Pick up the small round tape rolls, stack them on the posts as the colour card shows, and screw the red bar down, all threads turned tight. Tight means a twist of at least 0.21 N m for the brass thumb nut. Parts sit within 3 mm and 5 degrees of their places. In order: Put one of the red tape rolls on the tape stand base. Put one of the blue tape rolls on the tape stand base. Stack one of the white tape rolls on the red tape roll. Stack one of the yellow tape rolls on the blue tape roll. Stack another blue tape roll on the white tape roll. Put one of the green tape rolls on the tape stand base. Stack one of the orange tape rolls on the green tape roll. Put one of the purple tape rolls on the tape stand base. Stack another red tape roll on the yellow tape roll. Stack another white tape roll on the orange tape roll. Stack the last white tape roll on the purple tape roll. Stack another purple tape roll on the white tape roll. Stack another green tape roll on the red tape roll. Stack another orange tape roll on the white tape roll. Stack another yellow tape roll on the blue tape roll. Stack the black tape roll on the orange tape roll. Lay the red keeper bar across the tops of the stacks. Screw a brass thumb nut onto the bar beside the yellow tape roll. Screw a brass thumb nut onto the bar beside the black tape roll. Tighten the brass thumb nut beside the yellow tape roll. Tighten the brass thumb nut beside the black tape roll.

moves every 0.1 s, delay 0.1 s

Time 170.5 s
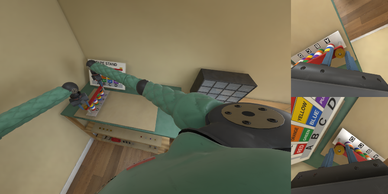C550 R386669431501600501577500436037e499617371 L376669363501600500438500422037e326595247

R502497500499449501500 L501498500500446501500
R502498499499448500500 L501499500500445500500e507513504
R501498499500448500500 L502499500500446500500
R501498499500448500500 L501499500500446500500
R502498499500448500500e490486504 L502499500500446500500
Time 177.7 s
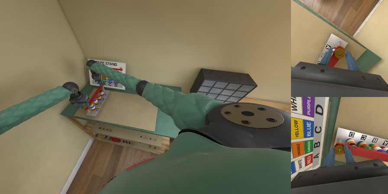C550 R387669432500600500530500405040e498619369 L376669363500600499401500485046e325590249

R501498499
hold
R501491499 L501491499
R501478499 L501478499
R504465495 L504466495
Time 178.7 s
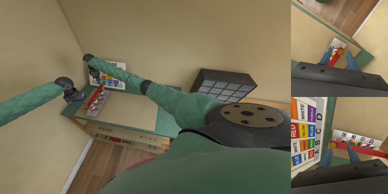C550 R393651421500600501530501405047e509623371 L382651352500600500401500485046e320583241

R515494474e509511496 L515494475
R511496481e504507497 L511495482
R508497488 L508497488
hold
hold
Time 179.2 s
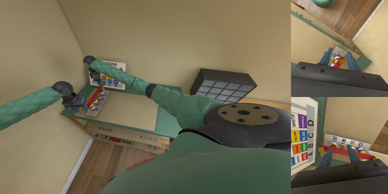C550 R399649411500600500530500404047e515628370 L388649341500600500401500485046e318583237

hold
hold
L502498499
hold
hold
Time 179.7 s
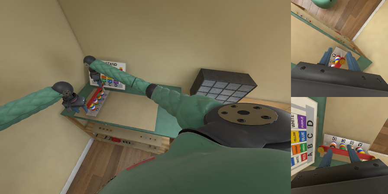C550 R399649410500600500530500404047e515628370 L388649341500600500401500485046e319583237

hold
hold
hold
hold
hold
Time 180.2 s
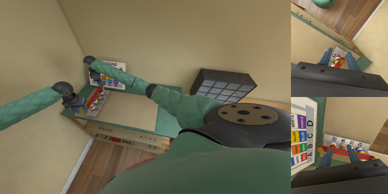C550 R399649410500600500530500404047e514628370 L388649341500600500401500485046e318583237

done
